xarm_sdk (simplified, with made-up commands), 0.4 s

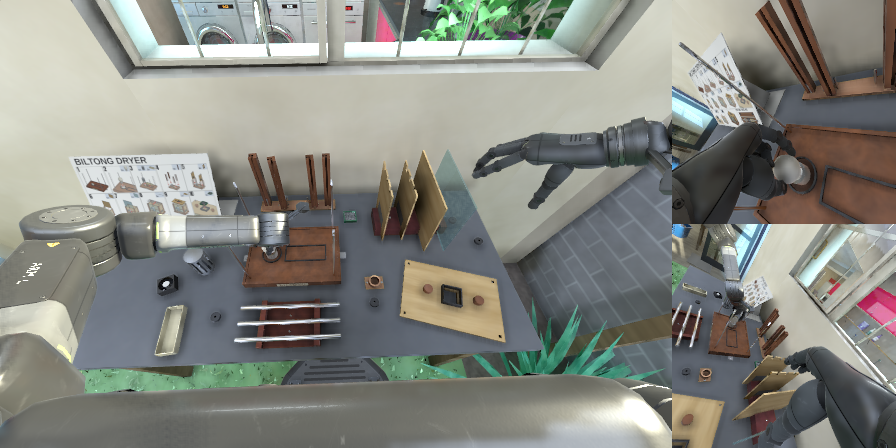R 385 -346 374, 12 17 -98, 56 80 21, 96, tips 15 -12 123, 21 106 124, 4 106 125, -13 107 122, -28 104 102. L 449 186 85, 0 0 -100, -71 -71 0, 12, tips -3 -28 124, 31 -66 126, 6 -45 70, -10 -42 62, -22 -41 56. Base. Head -2 54. Camera 66 -5 712, 59 -2 -81, -3 -100 0
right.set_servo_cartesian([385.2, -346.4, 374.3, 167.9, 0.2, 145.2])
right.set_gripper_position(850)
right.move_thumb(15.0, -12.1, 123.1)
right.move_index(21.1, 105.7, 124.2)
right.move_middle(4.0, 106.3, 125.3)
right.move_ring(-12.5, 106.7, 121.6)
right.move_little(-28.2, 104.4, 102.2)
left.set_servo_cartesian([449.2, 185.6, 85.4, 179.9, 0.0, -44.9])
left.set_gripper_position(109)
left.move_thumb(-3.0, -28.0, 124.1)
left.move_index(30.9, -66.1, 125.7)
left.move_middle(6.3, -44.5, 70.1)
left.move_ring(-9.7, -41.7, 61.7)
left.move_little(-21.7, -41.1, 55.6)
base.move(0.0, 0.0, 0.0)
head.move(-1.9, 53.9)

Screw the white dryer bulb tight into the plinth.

right.set_servo_cartesian([385.4, -346.0, 374.3, 167.9, 0.1, 145.2])
right.move_thumb(14.9, -12.0, 123.1)
right.move_ring(-12.6, 106.7, 121.6)
left.set_servo_cartesian([449.4, 187.0, 84.8, 180.1, 0.0, -44.8])
left.set_gripper_position(142)
left.move_thumb(-6.5, -24.7, 123.9)
left.move_index(35.4, -69.1, 125.3)
left.move_middle(6.3, -44.5, 70.2)
left.move_ring(-9.7, -41.7, 61.9)
left.move_little(-21.4, -41.1, 55.6)
base.move(-0.2, 0.2, 0.0)
head.move(-2.0, 53.9)
